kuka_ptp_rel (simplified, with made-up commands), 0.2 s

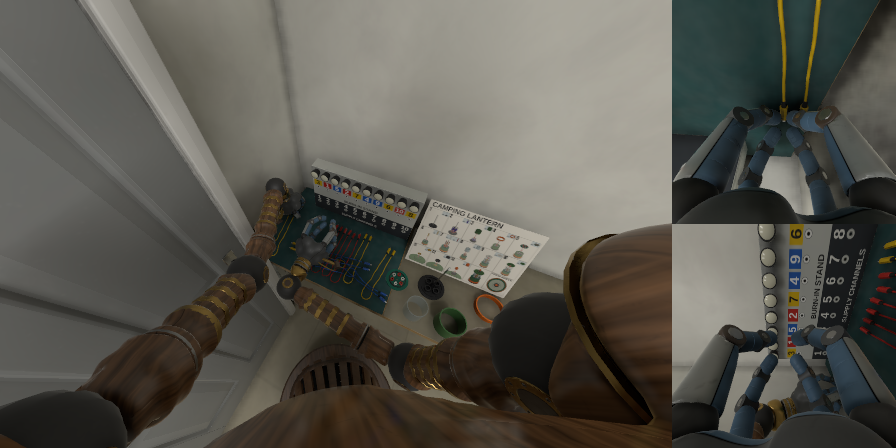R joints -27 0 -20 93 -90 -83 -48, 621 -75 218, 81 -59 0, 42 57 -71, 35, tips 0 -27 179, 28 0 178, 0 27 178, -27 0 179. L joints -12 39 3 46 6 -64 -65, 884 59 25, 33 -17 -93, -24 93 -26, 18, tips 0 19 178, 19 0 179, 0 -19 179, -19 0 178. Torso joints 511. Base. Head -10 54. Camera 108 -13 945, 57 -11 -81, -18 -98 0

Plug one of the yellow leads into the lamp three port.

R: GRIP(35.2)
L: PTP_REL {A1 0.00, A2 -0.02, A3 0.00, A4 0.05, A5 0.00, A6 -0.02, A7 0.01}
L: GRIP(10.6)
L: SET_thumb({thumb_x 0.0, thumb_y -5.0, thumb_z -0.5})
L: SET_index({index_x -4.7, index_y 0.0, index_z 0.0})
L: SET_middle({middle_x 0.0, middle_y 4.7, middle_z 0.0})
L: SET_ring({ring_x 4.3, ring_y 0.0, ring_z -0.2})
